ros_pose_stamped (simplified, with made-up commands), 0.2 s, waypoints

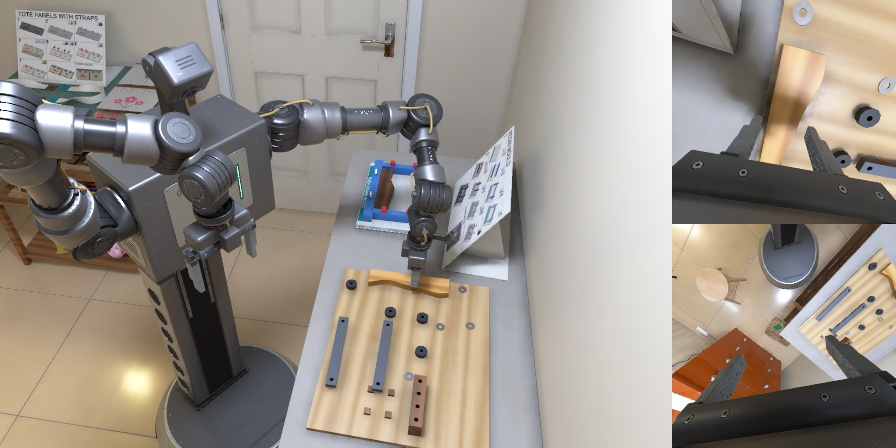R 364 -130 494, 0 0 -100, 0 100 0, 110. L 403 436 62, 0 0 -100, 55 -83 0, 60. Base. Camera 1041 -512 1282, -52 52 -67, 71 70 -1
right_pose: {position: {x: 0.3645, y: -0.1300, z: 0.4944}, orientation: {x: 0.000, y: -1.000, z: 0.000, w: 0.000}}
right_gripper: {position: 0.1100}
left_pose: {position: {x: 0.4025, y: 0.4358, z: 0.0619}, orientation: {x: -0.958, y: -0.288, z: 0.002, w: 0.000}}
left_gripper: {position: 0.0600}
base: {forward: 0.0000, left: 0.0000, turn_left: 0.000}

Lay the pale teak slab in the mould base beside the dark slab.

right_pose: {position: {x: 0.3641, y: -0.1301, z: 0.4945}, orientation: {x: 0.000, y: -1.000, z: 0.000, w: 0.000}}
left_pose: {position: {x: 0.4016, y: 0.4360, z: 0.0407}, orientation: {x: -0.957, y: -0.289, z: 0.001, w: 0.000}}
